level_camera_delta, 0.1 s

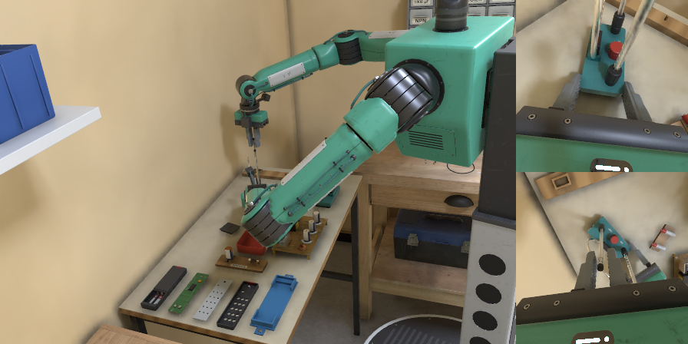R -87 688 1594, 0 100 2, 87 1 -49, 17. L -92 867 1489, -6 57 82, 100 0 7, 58. Base. Camera 887, -5 45 89, 99 11 0

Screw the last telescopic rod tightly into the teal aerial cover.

R499502500500441500505 L499501500500500500494 B500500500
